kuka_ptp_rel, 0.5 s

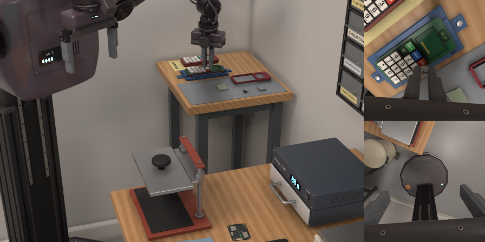R joints 162 22 -111 121 -57 60 -164, 306 -29 357, 0 0 -100, 0 -100 0, 110. L joints 144 57 87 93 43 24 41, 17 675 49, 0 0 -100, 92 39 0, 11. Torso joints 694. Base. Camera 1346 -782 880, -62 62 -47, 71 70 -1

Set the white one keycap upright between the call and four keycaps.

R: PTP_REL {A1 -0.14, A2 0.00, A3 -0.08, A4 0.07, A5 0.07, A6 -0.18, A7 0.02}
L: PTP_REL {A1 5.68, A2 4.71, A3 -7.52, A4 -3.90, A5 1.31, A6 0.41, A7 31.45}
L: GRIP(8.4)
SET_torso({t1 0.9})
